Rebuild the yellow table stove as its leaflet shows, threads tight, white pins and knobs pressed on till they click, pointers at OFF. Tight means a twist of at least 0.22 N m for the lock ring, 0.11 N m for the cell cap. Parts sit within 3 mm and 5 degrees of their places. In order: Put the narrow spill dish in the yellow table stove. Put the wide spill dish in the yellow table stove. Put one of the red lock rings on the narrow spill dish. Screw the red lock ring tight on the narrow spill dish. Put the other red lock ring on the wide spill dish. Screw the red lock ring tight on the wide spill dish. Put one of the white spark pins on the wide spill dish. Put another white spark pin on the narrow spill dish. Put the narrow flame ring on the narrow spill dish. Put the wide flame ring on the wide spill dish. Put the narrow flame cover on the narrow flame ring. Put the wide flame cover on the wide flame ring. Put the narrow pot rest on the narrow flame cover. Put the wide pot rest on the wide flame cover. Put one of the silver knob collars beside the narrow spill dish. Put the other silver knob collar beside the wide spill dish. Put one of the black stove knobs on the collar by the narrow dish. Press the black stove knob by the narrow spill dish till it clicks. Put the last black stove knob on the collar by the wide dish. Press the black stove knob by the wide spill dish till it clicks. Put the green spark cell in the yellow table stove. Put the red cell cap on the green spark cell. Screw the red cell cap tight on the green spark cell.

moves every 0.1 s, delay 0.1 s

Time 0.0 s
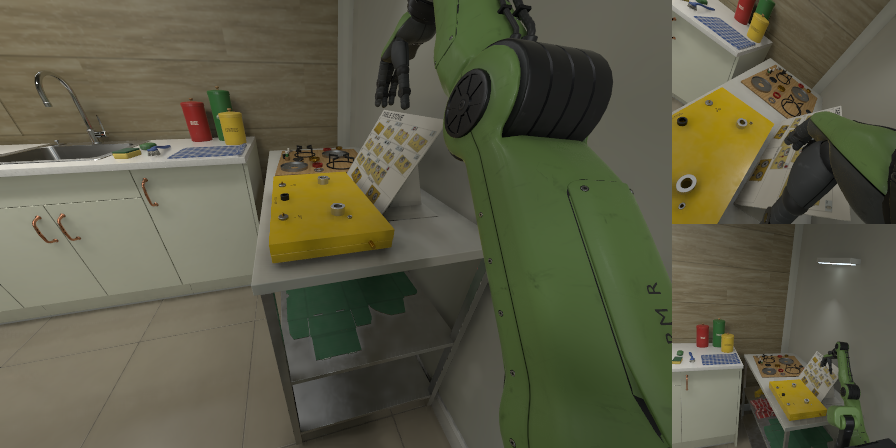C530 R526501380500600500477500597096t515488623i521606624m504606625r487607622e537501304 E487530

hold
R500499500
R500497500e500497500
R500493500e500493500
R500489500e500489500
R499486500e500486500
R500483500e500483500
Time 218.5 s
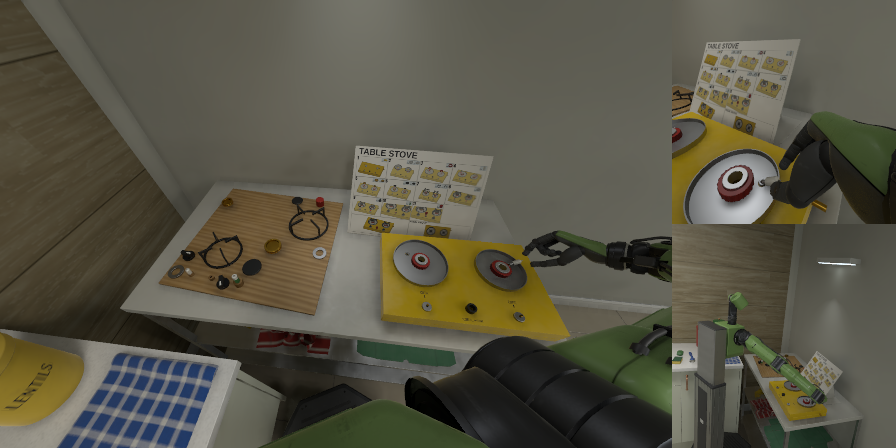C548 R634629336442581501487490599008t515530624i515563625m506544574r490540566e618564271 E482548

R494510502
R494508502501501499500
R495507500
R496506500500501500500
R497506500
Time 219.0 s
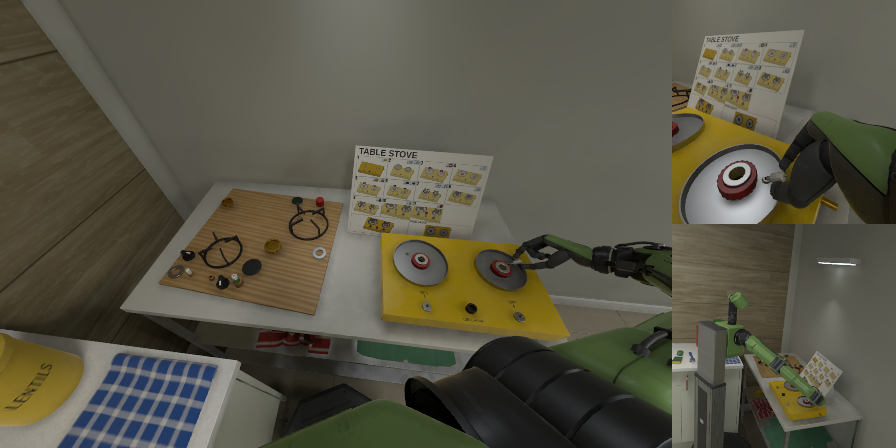C548 R631634337442582502487489599008t515530624i515563625m506544574r490540566e618565270 E482548

R498504500i500501500
R499503500
Ri499502501
Ri499503501
Rt500504500i500498500
Rt501509498i501493498m500500497r500500497
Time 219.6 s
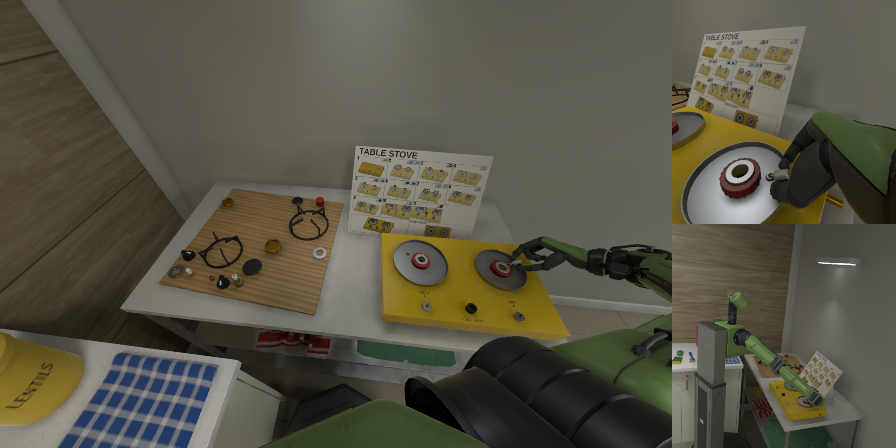C548 R630636337442582502488489599008t515530624i516562625m506544574r490540566e618566269 E482548

R501501501t501512497i501490497
Rm500500497
Rt500504499i500498499m500500497r500500497
R501499500500500500500t500502500i500499500m500500497
Rt500501500m500500497r500500497
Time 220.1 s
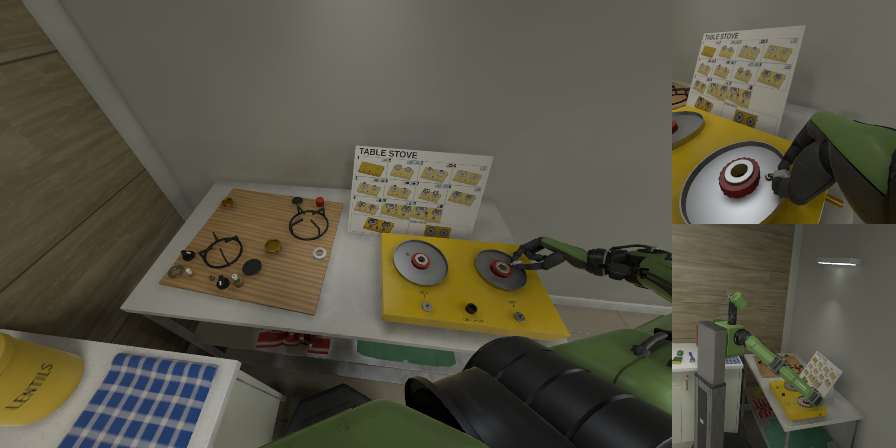C548 R630636337442582502488489599001t516535623i516558624m506544571r490540563e618566269 E482548

Rt500502500m500500497r500501498
Rt500503499m500500497r500501498
Ri500499500m500500498
Rt500504499i500498500
Rm500500501
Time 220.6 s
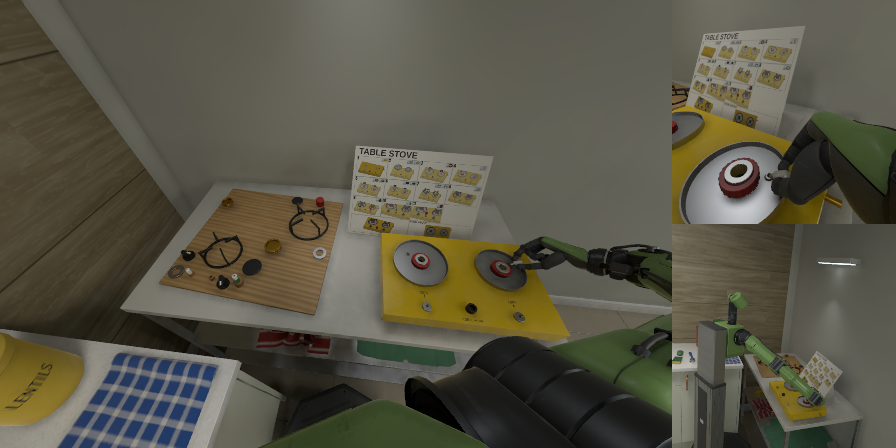C548 R630636337442582502488489599002t516535624i516558624m506544566r490541559e618566269 E482548

hold
hold
Rt500504499i501497499
Rt500505499
R500498500i500496499m500500499
R500495500500498500500
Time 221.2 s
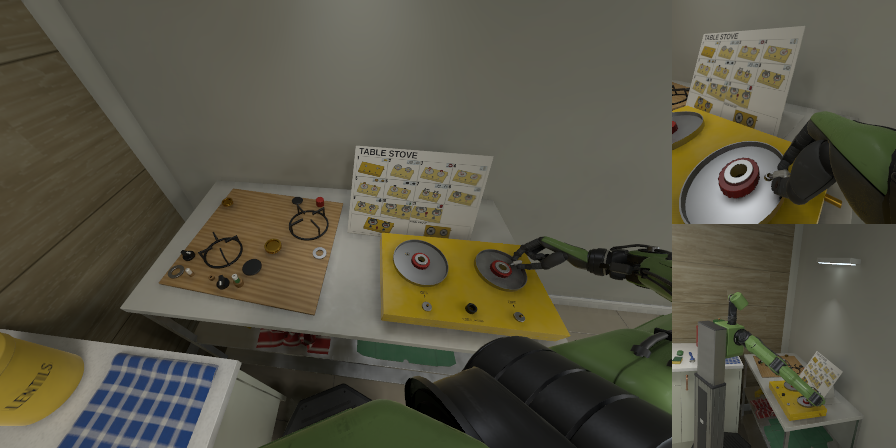C548 R630636337442582502489489599001t516535624i516559625m506544567r490541559e618566269 E482548

R500492501
R501490501500497500500
R502488500500497500500
R503486500500497500500
R502484501500497500500
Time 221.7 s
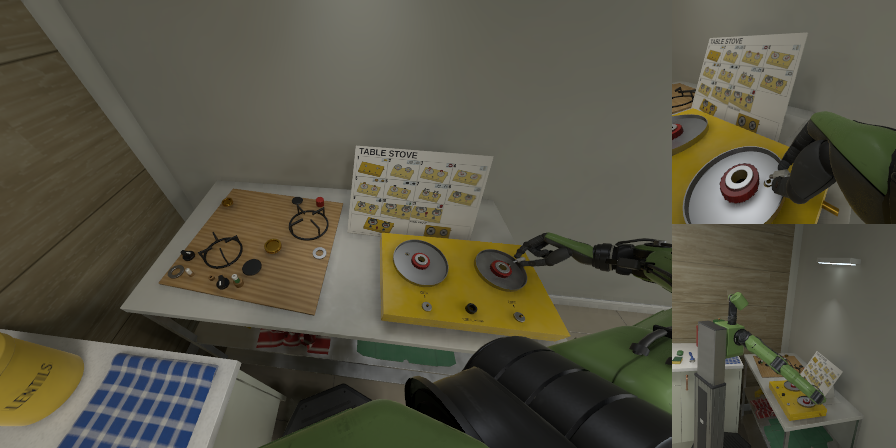C548 R631632337442582500485489598001t515535624i516559625m507544566r490541559e618564271 E482548

R502484501500497500500
R501489500500498500500
hold
hold
hold
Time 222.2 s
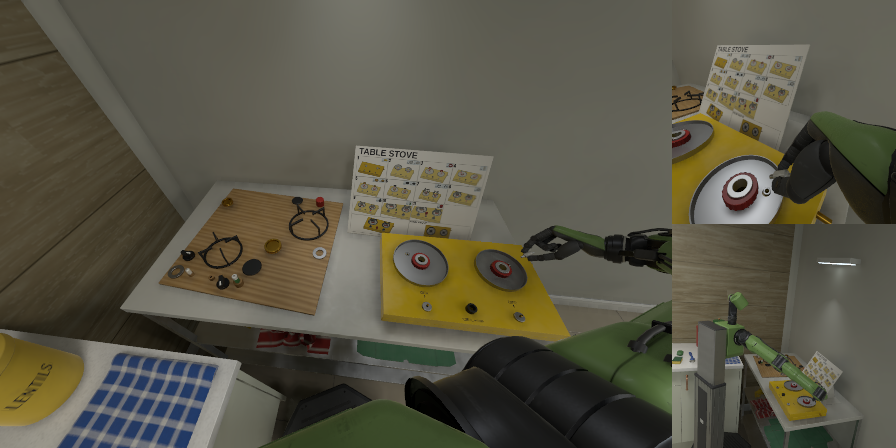C548 R632626337442582497481489598001t515535624i516559625m507544566r490541559e617562273 E482548

Rt500506499i501494498
Rm500500499r500501499
hold
Ri501494498
hold
hold
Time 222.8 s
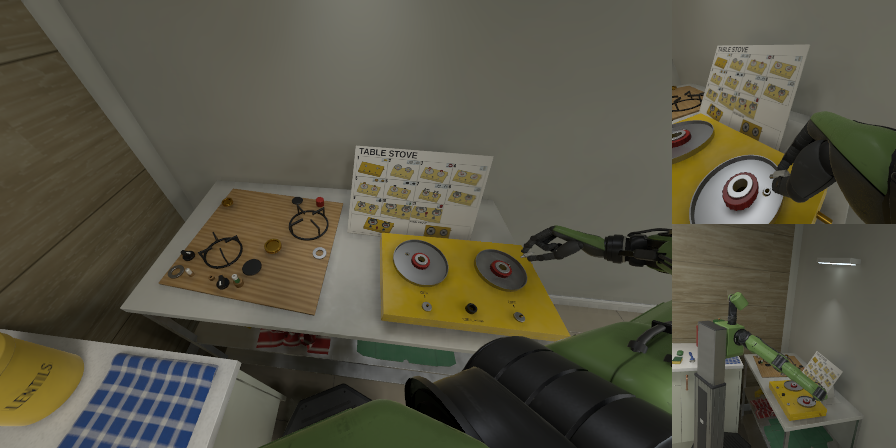C548 R632626337442582497481489598001t515535624i516558625m507544565r490542558e617562273 E482548

R500497500t502507498r500500499
R500491500e500491500
R500483500e500483500
R499480499e500479500
R498484499e500484500
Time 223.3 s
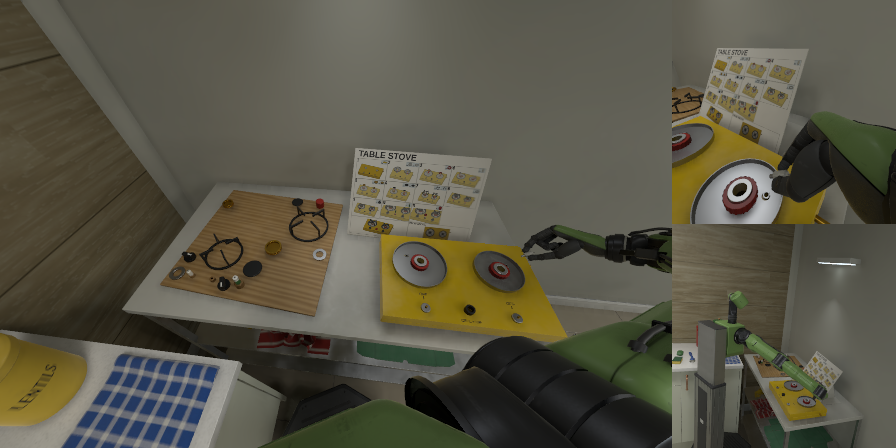C548 R632626337442582498481489598001t515535624i516558625m507544565r490542557e617562273 E482548

hold
R500498500
hold
hold
hold
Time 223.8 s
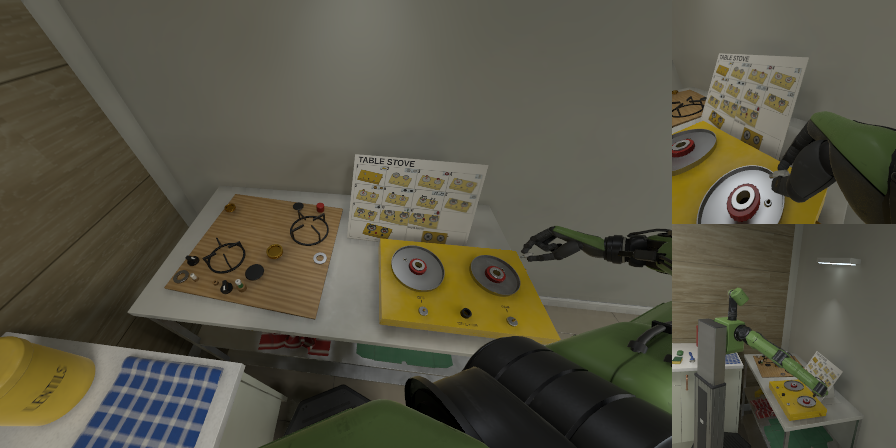C548 R632626337442582497481489598001t515535624i516558625m507544565r490542557e617562273 E482548

B500500502
B500500512
B500500528
R498500501 B500500542
R497500502 B500500544
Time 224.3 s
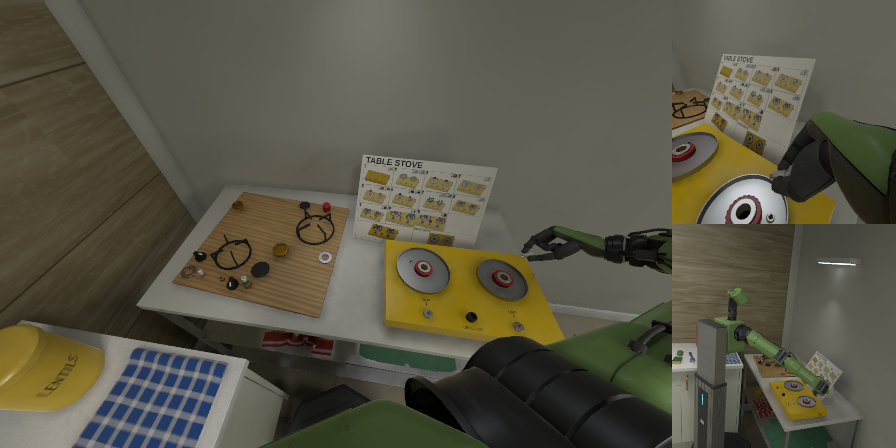C548 R632626337442582498481489598001t515535624i516558625m507544565r490542557e618562271 E482548

B500500533
B500500515
R502500497500500500500
Rt501507498m500500499
hold
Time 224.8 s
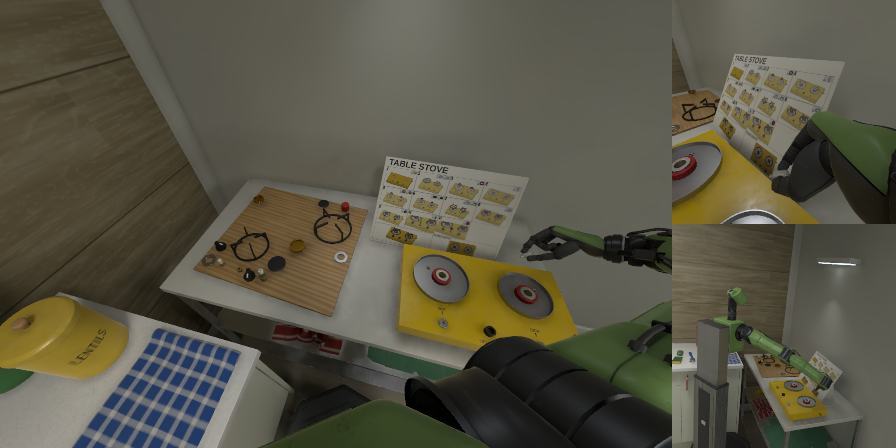C548 R632626337442582497480490598001t515536624i516558625m507544565r490542557e618562273 E482548

hold
R490500506501497499500
R481500511503493498500
R471501517505490498500
R463502521507489498500
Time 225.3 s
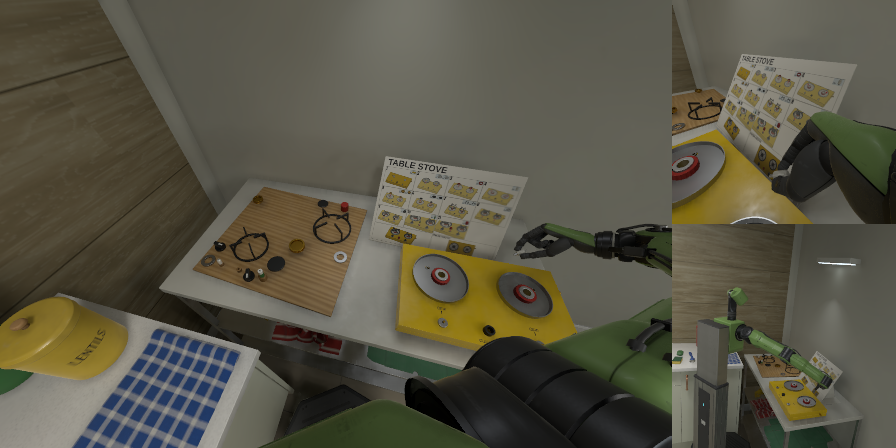C548 R628626339443582496476488596001t515536624i516558625m507544564r490542557e617561274 E482548

R456503524508489497500
R452505524509489496500t501509497i501492498m500501499r500501499
R451507522510491496500t501511496i501490497
R451507520510493496500t501512496i502488496
R451508519510495495500t501513495i502486495m500500499
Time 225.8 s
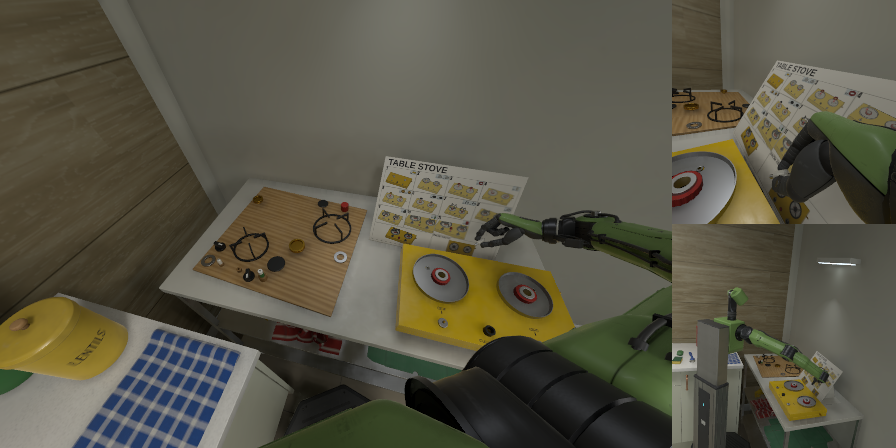C548 R604629351449586499456476587000t515536624i516558625m507545564r490543556e617557277 E482548

R450509517511497494500t502515495i503485494
R448509516512499494500t502516494i503484494
R448507515513502493500
R449505514513505492500i502485494
R452502512513508491500
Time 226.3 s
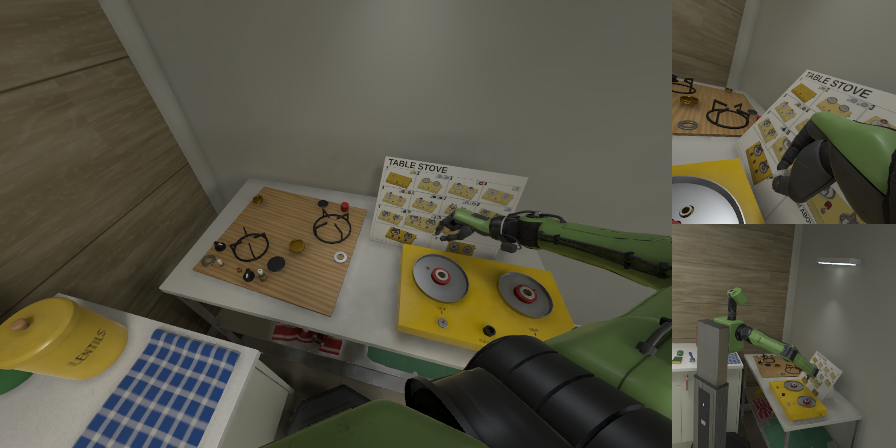C548 R578633360460590515450465579000t515537624i517558625m507545563r490543556e617558276 E482548

R459499509513510491500
R467496507511512491500
R475494504510513491500
R482492502508514491500t502513495i502487495
R488492500506515492500t502508498i501492498r500500499
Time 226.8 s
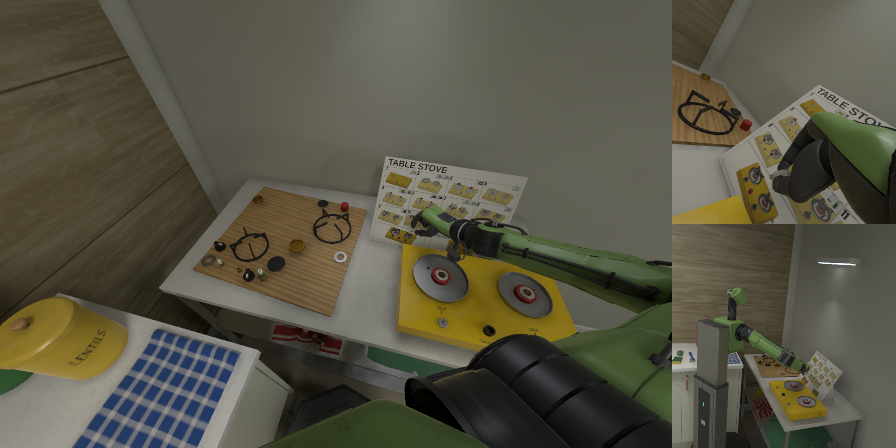C548 R561632365480590539459457580000t515537624i516558625m507545563r490543556e617566272 E482548

R493492498505516492500t502506498i501494498
R499492496503517492500r500499500
R503492494502517491500r500500501
R506494492500517491500t501507498m500500501
R507496490499517492500t501508498i501493498
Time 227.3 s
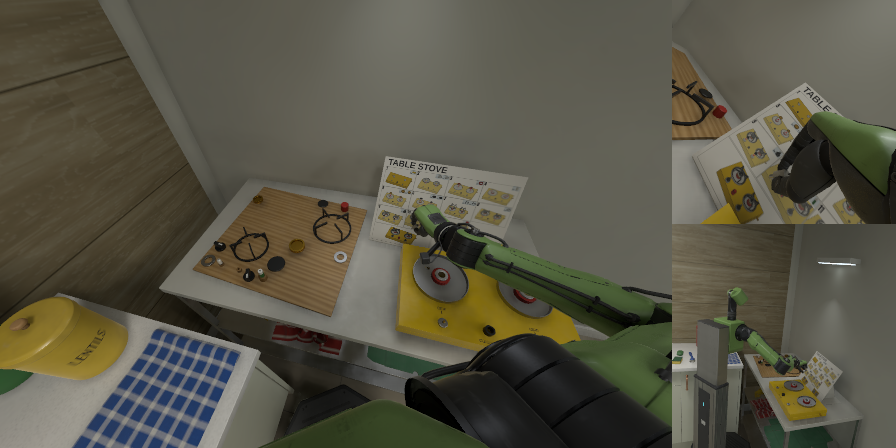C548 R560628364503589546475456586001t516536624i516558625m507545563r490543556e615579268 E482548

R509497488497516493500
R510499486495516493500t501510497i502491497
R511502485493516494500t500507498i501492498m500500499r500500499
R510504483492516494500t501509497i502490496
R508506481490515495500t501511497i501489496
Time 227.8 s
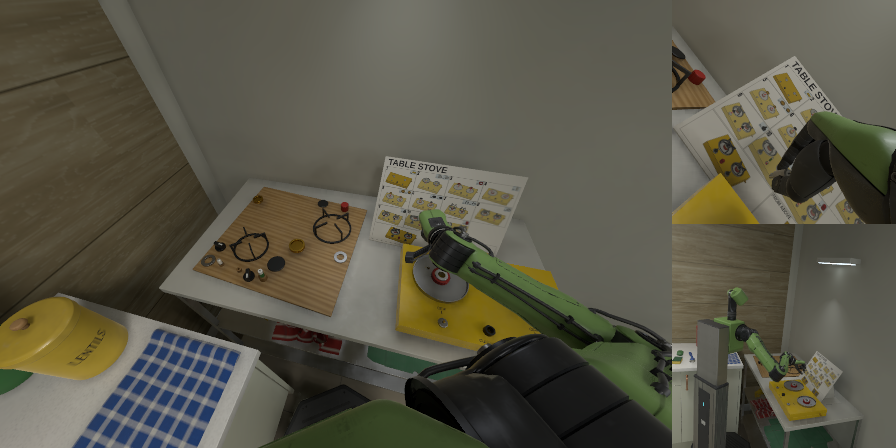C548 R566627356528590534499465594001t515536624i516558625m507545563r490543556e608594265 E482548

R507508480488514495500t502512496i502487495
R505510480487513496500t502515495i502486495
R502510480486511497500t502516494i503485494
R499511481486510498500t502514495i502487495
R498511483486508499500t502515495i502486495
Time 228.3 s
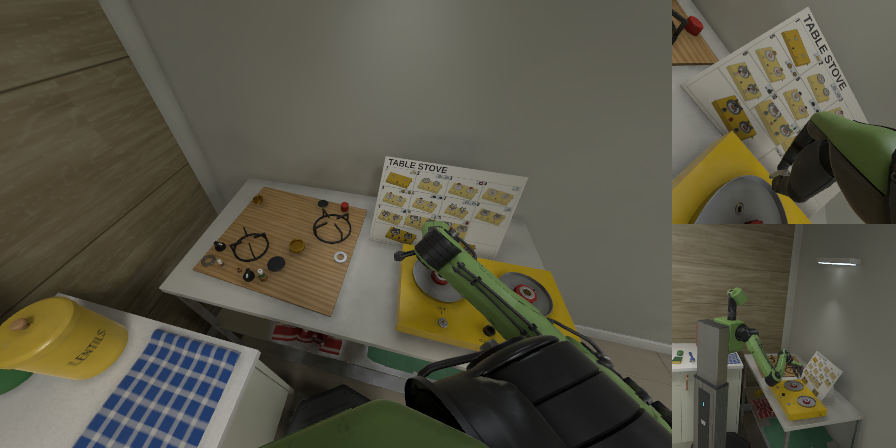C548 R569631346539592509517483597000t515536624i516558625m507545563r490543556e597608265 E482548

R497509487488506500500t501509497i501490497
R496507490491504500500t501506498i501494498
R498504494495502500500
Rm500500501r500500501
hold
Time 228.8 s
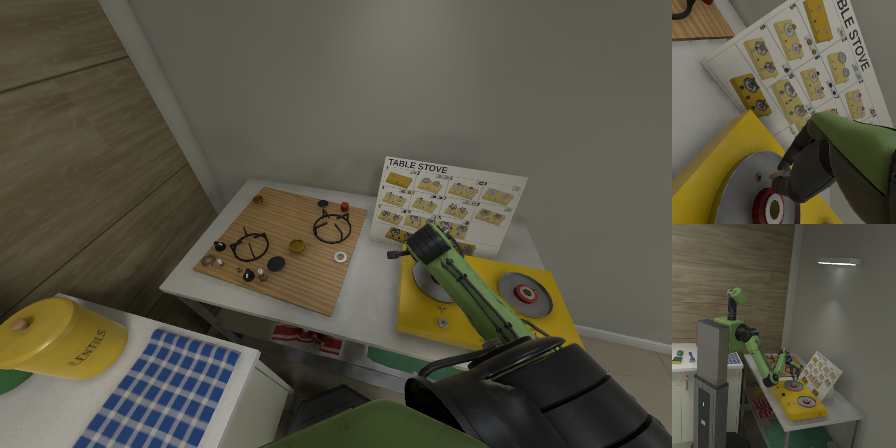C548 R568636339539591489526501597001t515536624i516558625m507545563r490543556e588615267 E482548

hold
hold
hold
R499500500
R499499500
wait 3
R500505500500498500500t501509497i501491497
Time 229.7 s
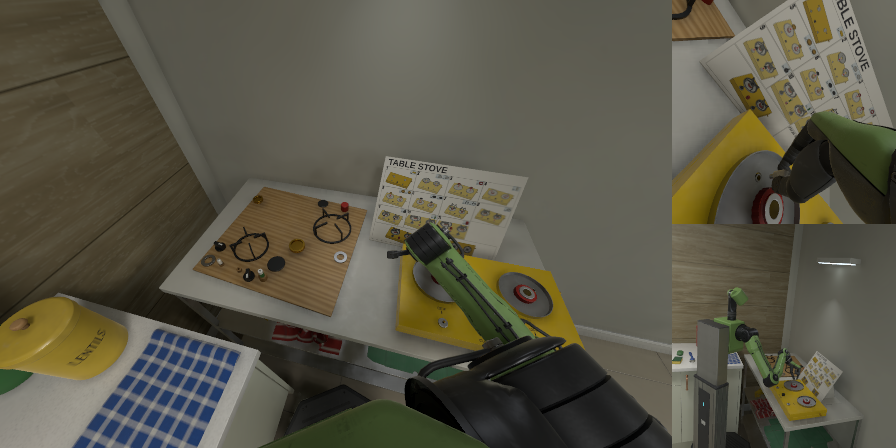C548 R568635339539591489526501597001t515536624i516558625m507545563r490543556e588615267 E482548

R500509500499497500500t501510497i502490497
R500510499499496500500m500500499r500500499
R499508500500497500500
R499507500500497500500
R500506500500498500500
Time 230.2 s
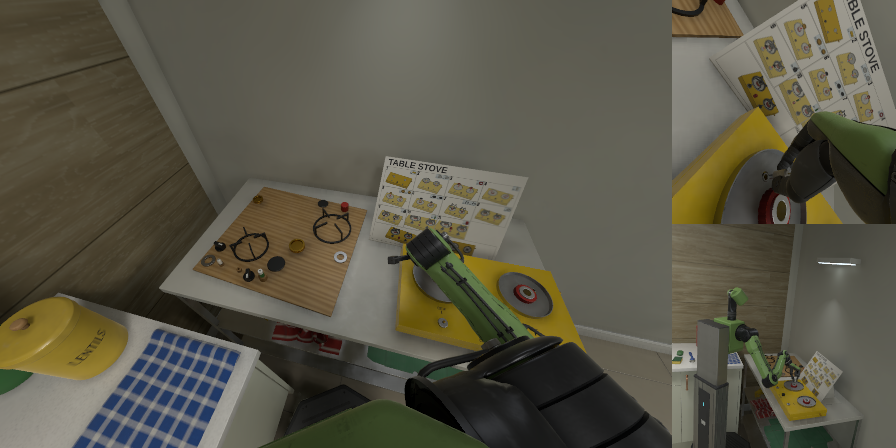C548 R568639339540591490521502598000t515536624i517558625m507545563r490543556e588616265 E482548

hold
hold
hold
R499500499501498500500t501512496i501488495
R499501499502496500500
R500502499t502513496
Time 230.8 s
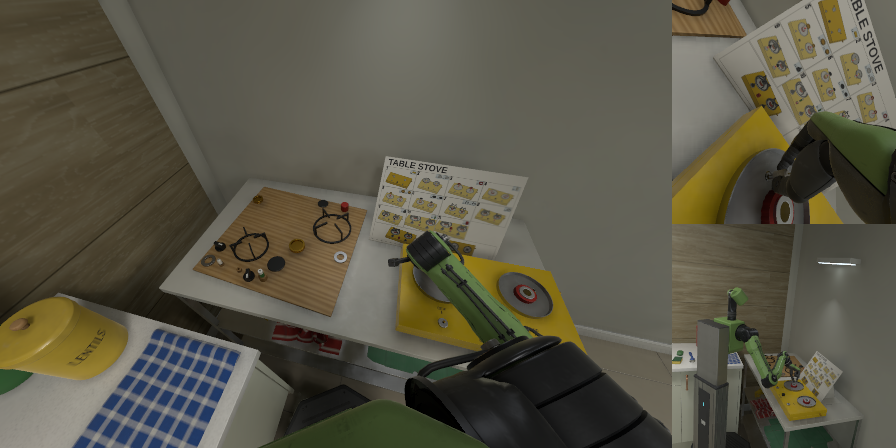C548 R568641339540591491519501598000t515536624i516558625m507545563r490543556e589615263 E482548

R500502500501498500500i502488496
R500503500
R500503500500499500500
R500504499500499500500t502512496
R500504500500498500500t502515495i503484494
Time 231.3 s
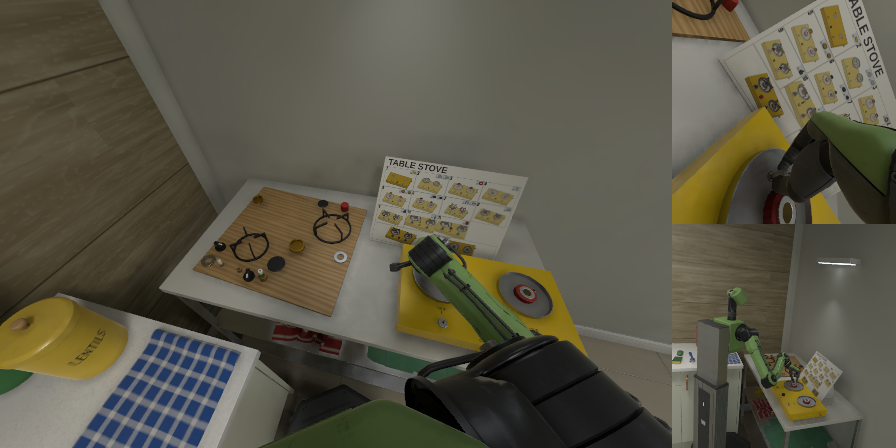C548 R568642339540591494515499599000t515537624i516558625m507545563r490543556e591615262 E482548

R500503500t503518493i504481492
Rt503520492i504479491
Rt504523491i503476489
Rt505525489i502473487
Rt506526489
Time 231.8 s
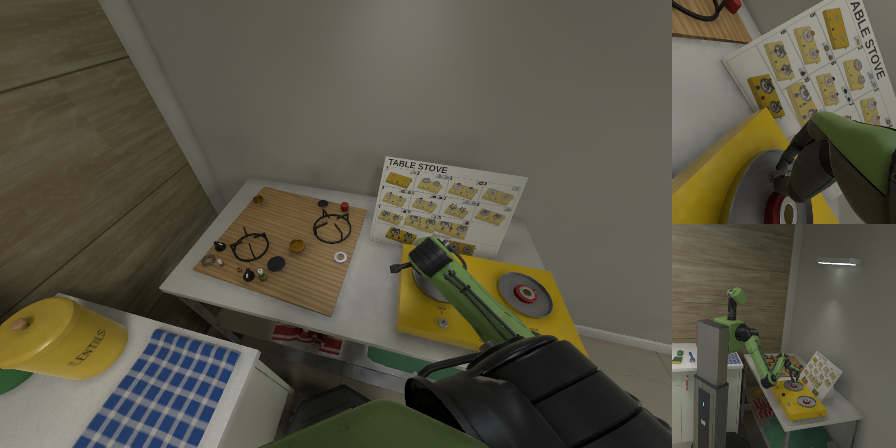C548 R567642339541591495513499599000t514537623i517558625m507545563r490543556e591614261 E482548

R501503498t507525489i504474487
R501503497t507524489i504475488
R501504497499500500500
Rt506523490i504476489
R501504498
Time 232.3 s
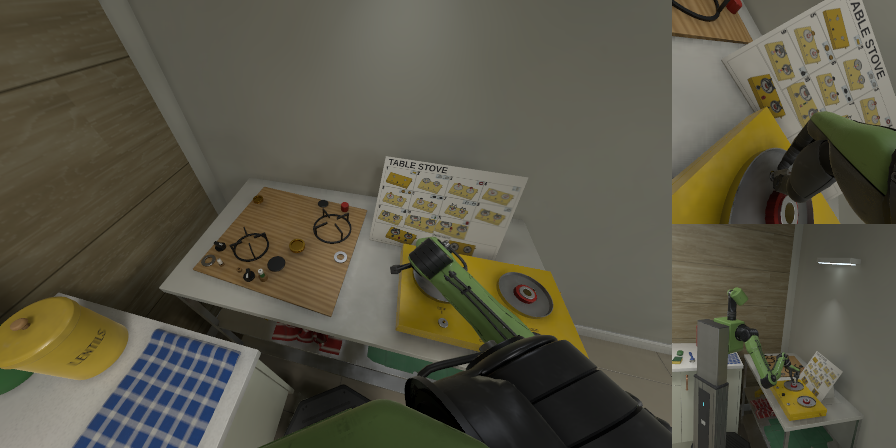C548 R568642338541591496513499599000t515538624i516558625m507545562r490543556e592614261 E482548

hold
hold
R501505498t505522491i502476489
R502506498t505521491
R503507498499500500500i502477489
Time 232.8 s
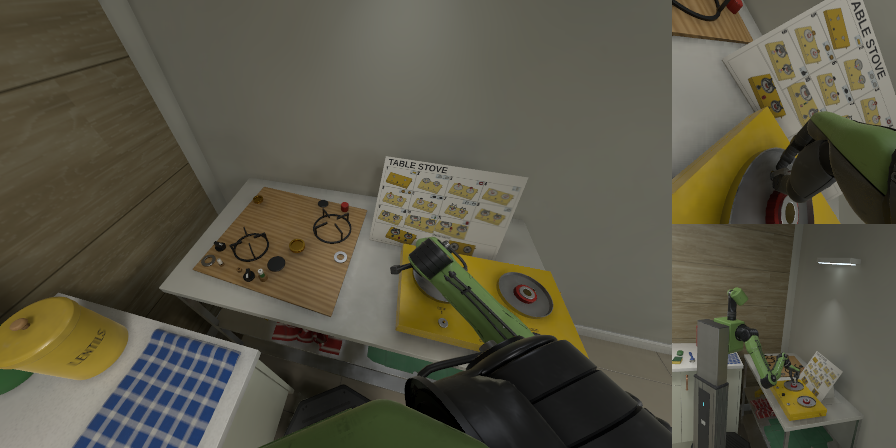C548 R568643338541591496513499599000t515538623i518558625m507545562r490543556e592614261 E482548

R503508498
R503509498499499500500
R503510498
hold
hold
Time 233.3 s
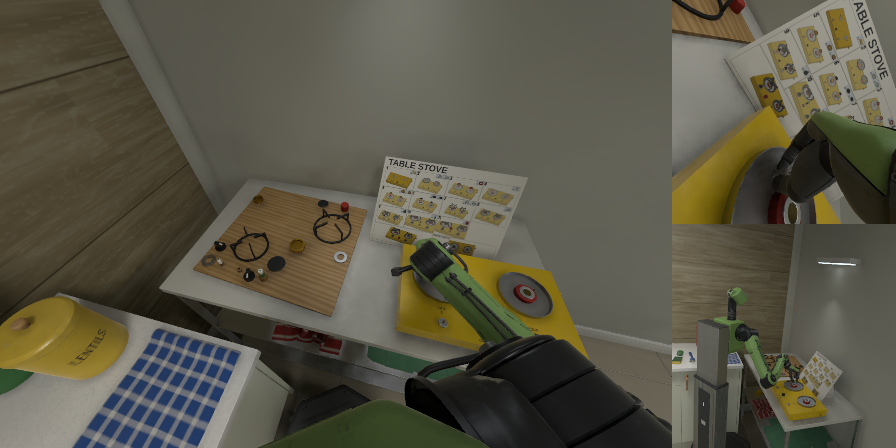C548 R568644339541591497511499599000t515537623i517558625m507545562r490543556e592614260 E482548

R502505498t504516494i502483493
R501502499499502500500t501506498i500494498
R501500499t500499500i500501500
R501498499499503500500t500498500i500502500
R501495499500507502500t500497500i500503500
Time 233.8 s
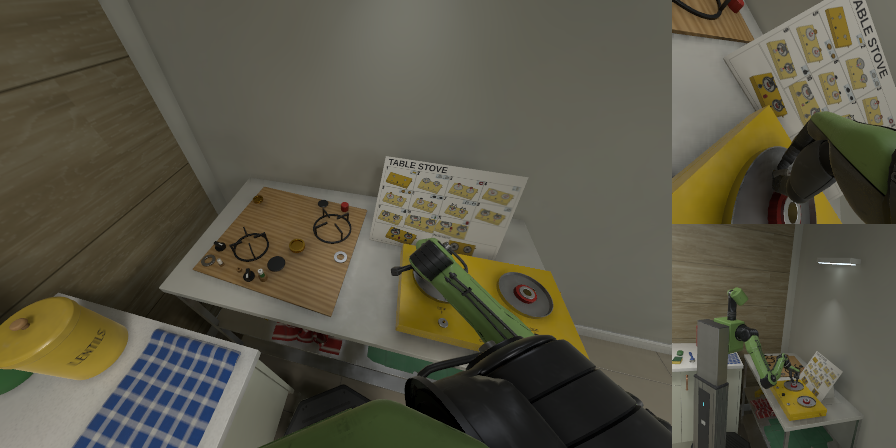C548 R568644338541591496513499599001t515536624i516559625m507545562r490543556e592614260 E482548

R501491500502512504500t500497500
R501488501503515505500i500501500
R501487501504515505500
R501487500504515505500t500498500m500499503r500499502
R502487500504514504500t500497500i499501500m500499507r500498506
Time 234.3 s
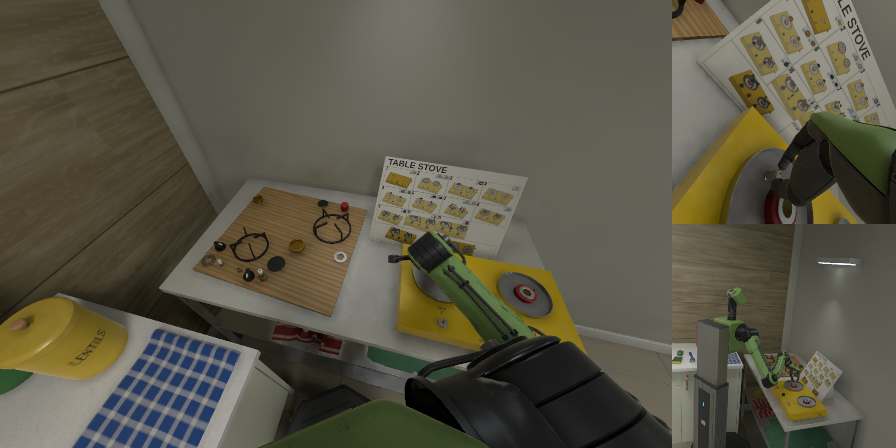C548 R568639338533594492532497595005t515533624i517562625m507545562r490543556e590615264 E482548

R501485500503513503500t500497501m500499509r500498508
R501484500502511502500i499501500m499500506r500498507
R500489500r500499505
Rm500500502
R501500499500500500500m500500502
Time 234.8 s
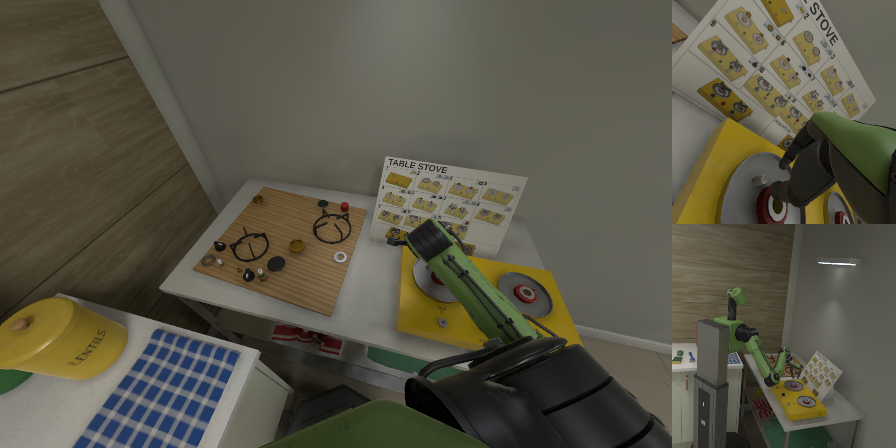C548 R568633338526596491551495586008t515530624i516563625m506544571r490540564e588614269 E482548

Rm500500502
R500500500m500500502
R500499501500500500500 B500500501
R500500500 B500500508
R500500500 B500500521
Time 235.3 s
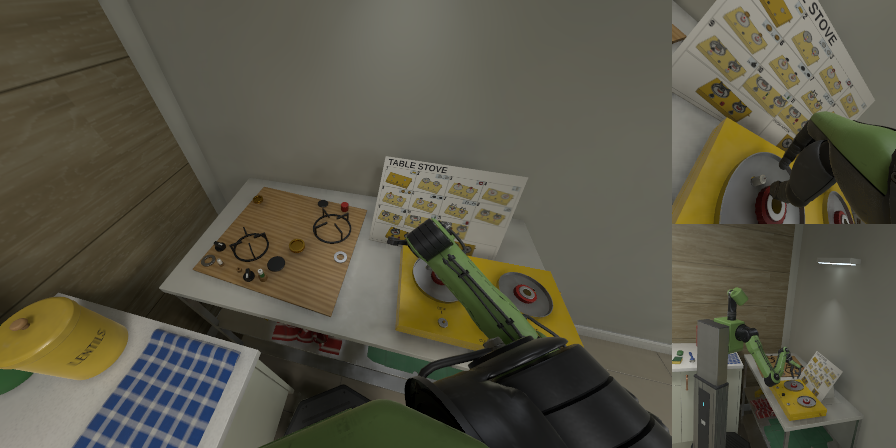C548 R568633338527596491551494586008t515530625i516564625m506543574r490540566e588614269 E482548

R499500500 B500500538
B500500552
R498500501 B500500563
B500500571
B500500575
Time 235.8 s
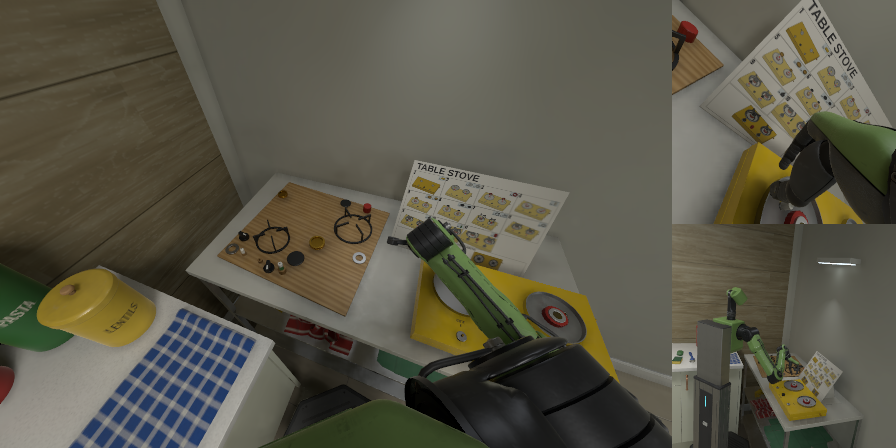C548 R568633338526596490551495586008t515530625i516564625m507543574r490540566e588614269 E482548

B500500576
B500500574
B500500568
B500500560
B500500547
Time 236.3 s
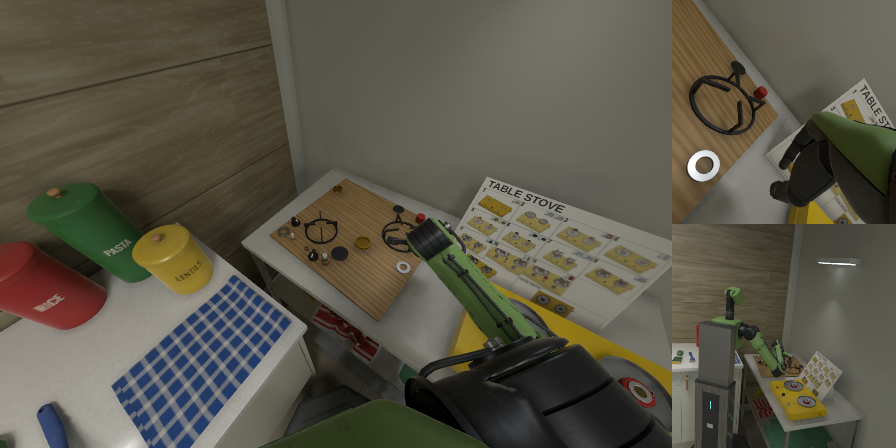C548 R568633338526596490551495586008t515530625i516564625m507543574r490540566e588614269 E482548

B500500534
B500500518
R501500499
hold
hold
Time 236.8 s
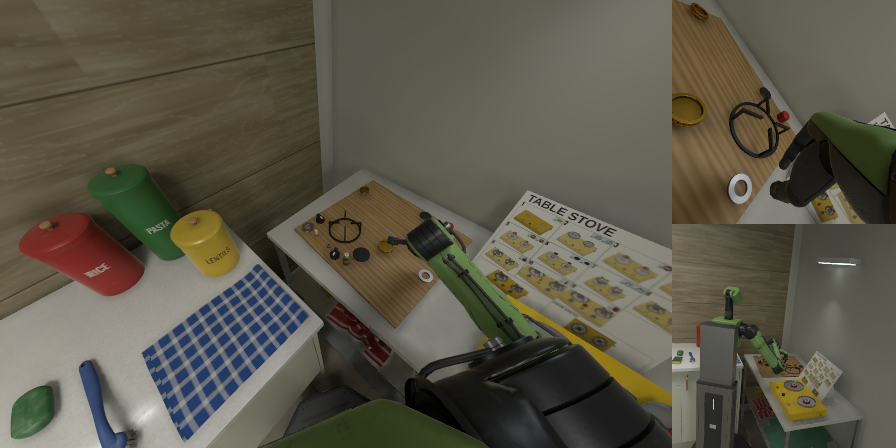C548 R568633338526596490551495586008t515530625i516564625m507543574r490540566e589614269 E482548

hold
hold
R492500503500492500500t500496500i499504500
R484500507500484499500
R479499509500481499500t500497500
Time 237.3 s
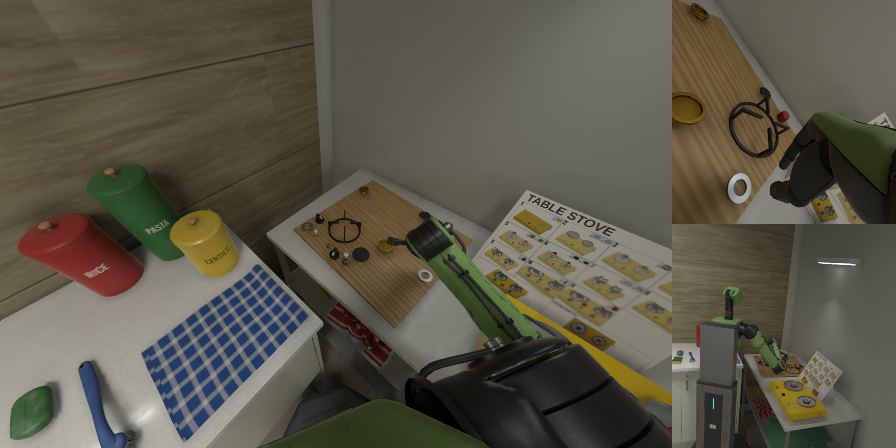C548 R568633338527596491550494586009t515530625i516564625m507543574r490540566e588614269 E482548

R476499510500481499500i500501500
R474500511500480499500
R472501512500480499500
R470500513500480499500
R467500514500480499500
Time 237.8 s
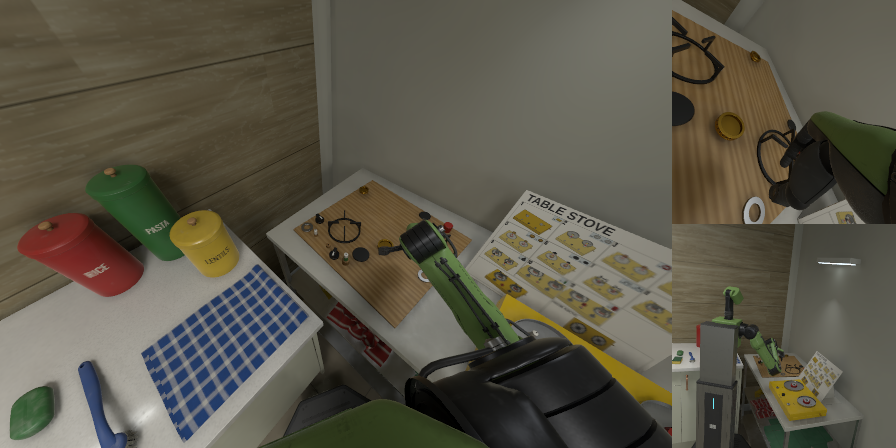C548 R555632344530595501514494599014t515526625i515567625m507543574r490540566e581620269 E482548

R465500516500480499500
R463501517500480499500
R460501518501480499500
R458500518501480499500
R455500519501480499500
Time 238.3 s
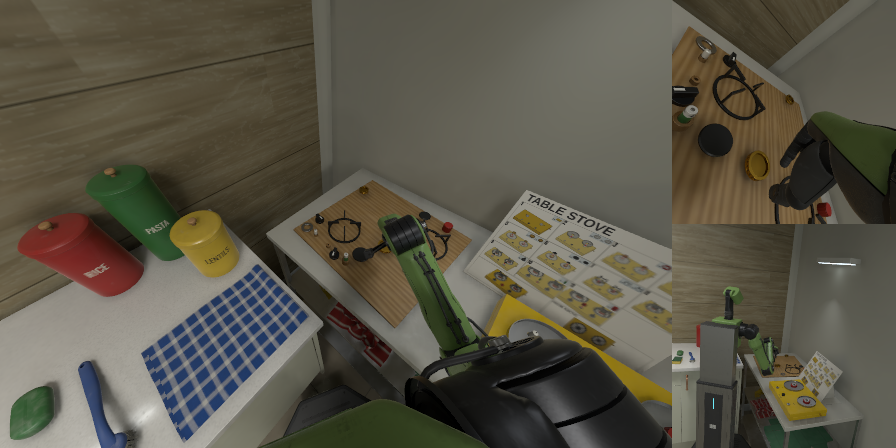C548 R539633352530595511482495598014t515526625i515567625m507543574r490540566e563627272 E482548

R453500521501480499500
R450501523501480498500
R448500524501481498500
R446500524501481499500
R446500524502482499500
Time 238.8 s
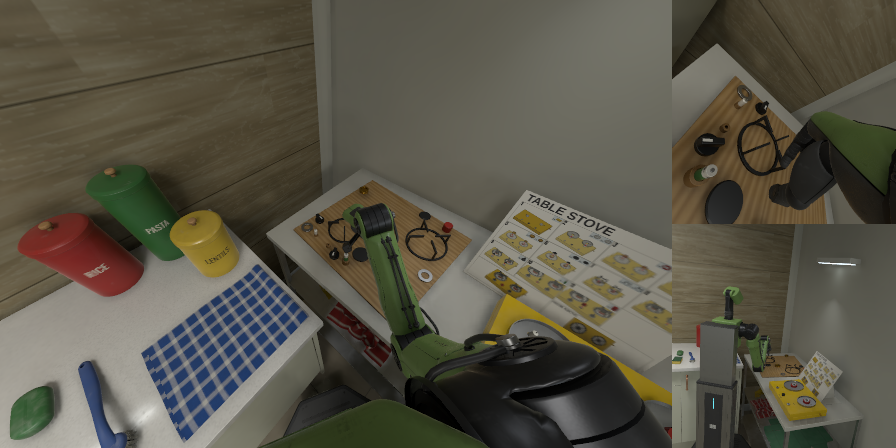C548 R513633365527593523446495584014t515526625i515567625m507543574r490540566e538629279 E482548

R447500523502484499500
R449501523501486500500
R453504521501489500500
R459508518500491500500
R472516512500494500500
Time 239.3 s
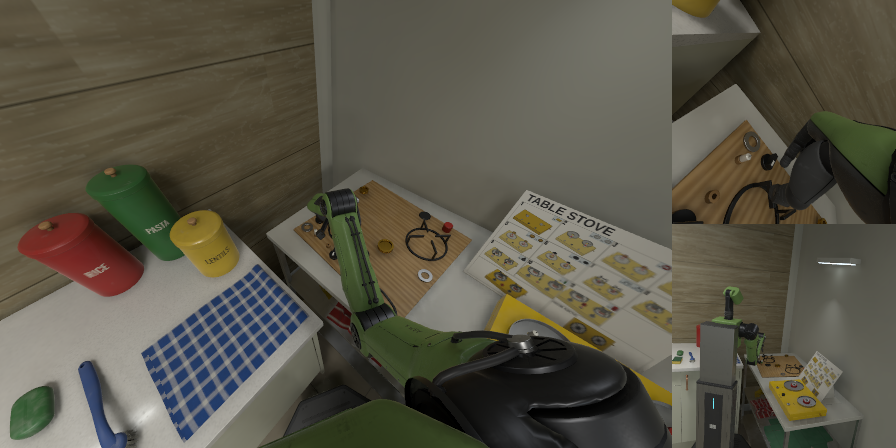C548 R487633377521593532425494566014t515526625i515567625m507543574r490540566e518622287 E482548

R485522506
R494523501
R498518500
R499511500
hold
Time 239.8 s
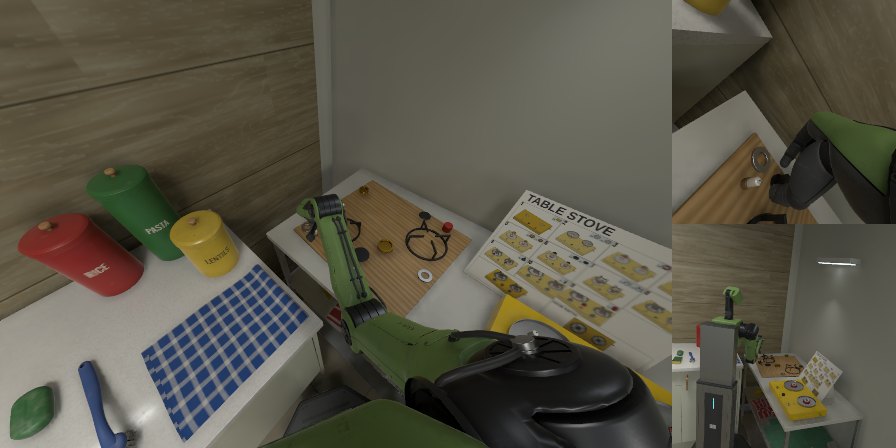C548 R479642381519593532422494562014t515526625i515567625m507543574r490540566e514621288 E482548

hold
hold
R501508499
R501517498500501501500
R501520499
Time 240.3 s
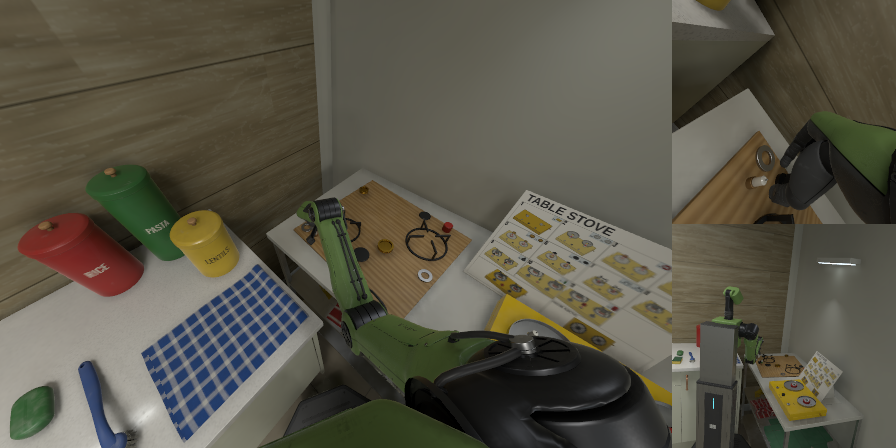C548 R479646381519593533422494562014t515526625i515567625m507543574r490540566e514621287 E482548

R501517500
R500512500
R500510500500500500500
R500505500
R500502500
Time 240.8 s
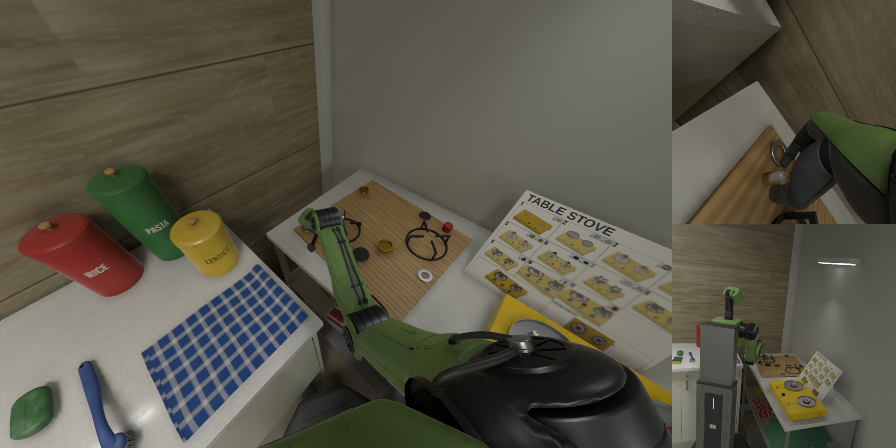C548 R479653381519593532423494563014t515526625i515567625m507543574r490540566e515623285 E482548

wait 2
Rt500506500i500496500
R499501500
Rt500506500i500496500
Rt500505500i500495500
Rt500505500i500495500
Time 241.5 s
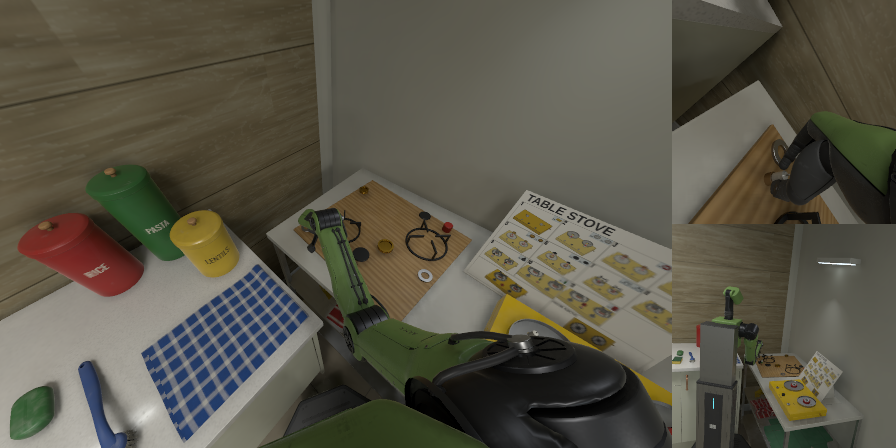C548 R479653380519593532423494563006t515532625i515563625m507543574r490540566e515623285 E482548

Rt500505500i501495500
Rt500505500i501495500
Rt500503499i500498499
Rt501507498i501494498m500500498r500500499
Rt501511496i501490496m500500497r500500497
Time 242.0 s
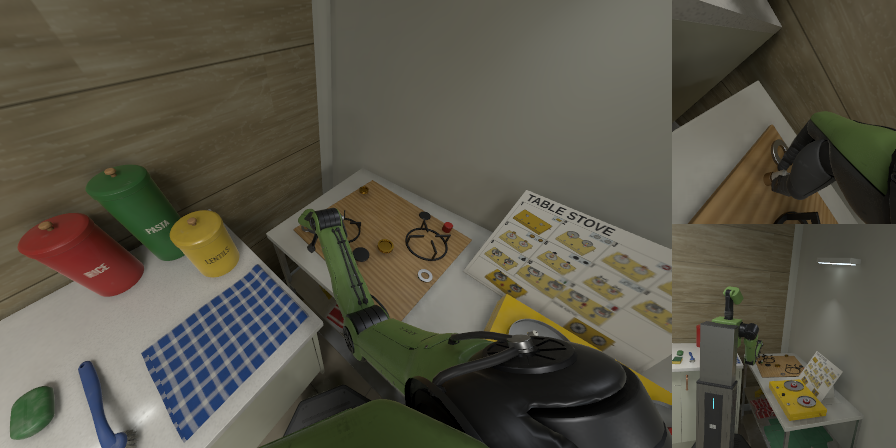C548 R479653381519593532423494563001t515535625i516559626m507543574r490540566e515623285 E482548

hold
Rt501512496i502489497m500500497r500500497
R500499500t501513496i502488496m500500497r500500497
R500497500i502487496m500500497
R500495500m500500497r500501497
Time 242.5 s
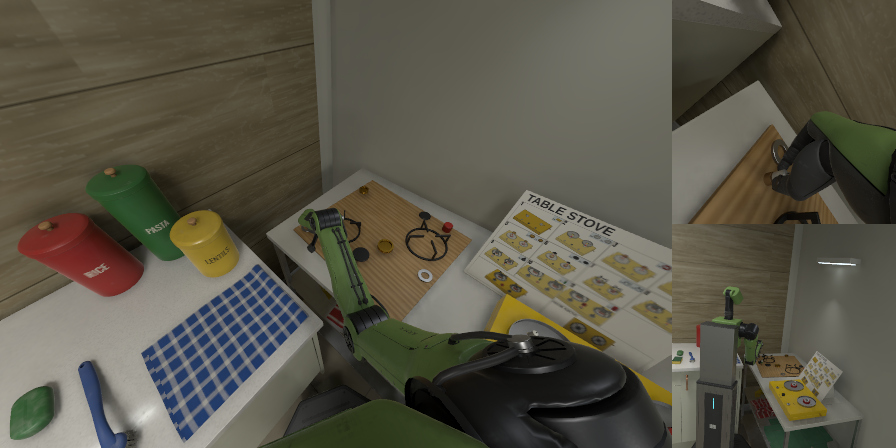C548 R479653380519593532423494563000t515537625i516558626m507544570r490540562e515623285 E482548

R500491500m500500497r500501497
R500488500
R500484500t502514495m500500497r500501497
R499482500
R499477500500499500500
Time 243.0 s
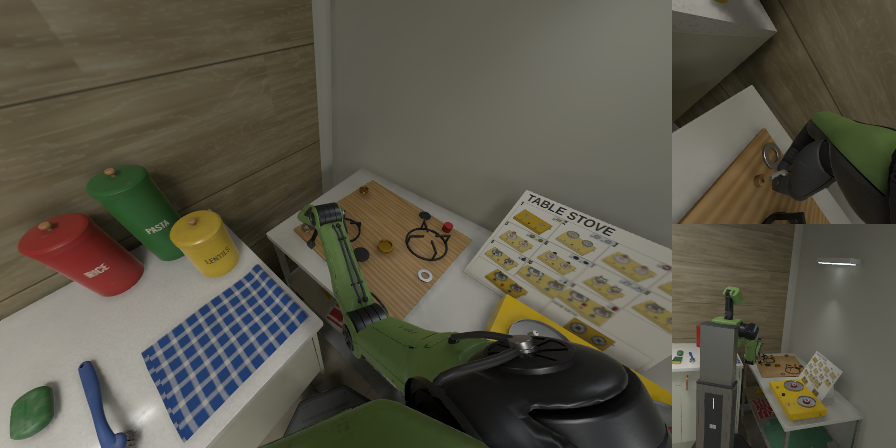C548 R479648380519593533423494563000t515536625i516558626m507544566r490541558e515622286 E482548

R500472500m500501498r500501499
R499467498500499500500
R497465496500498500500
R492474492500496500500
R488486488500495500500
